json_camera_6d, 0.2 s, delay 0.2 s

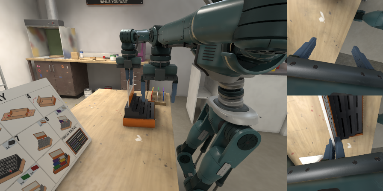R -69 -66 708, -1 93 37, 100 3 -6, 5. L 53 10 521, -1 94 35, 100 4 -6, 94. Base. Camera 399, 2 -93 -36
{"right": {"position": [-0.069, -0.066, 0.708], "rotation": [0.063, -0.371, 0.927, 0.998, 0.031, -0.056], "gripper": 0.005}, "left": {"position": [0.053, 0.010, 0.521], "rotation": [0.069, -0.351, 0.934, 0.998, 0.035, -0.060], "gripper": 0.094}, "base": [0.000, 0.000, 0.000]}

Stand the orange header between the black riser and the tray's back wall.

{"right": {"position": [-0.069, -0.061, 0.712], "rotation": [0.063, -0.360, 0.931, 0.998, 0.034, -0.054], "gripper": 0.005}, "left": {"position": [0.053, 0.010, 0.521], "rotation": [0.069, -0.351, 0.934, 0.998, 0.035, -0.060], "gripper": 0.094}, "base": [0.000, 0.000, 0.000]}
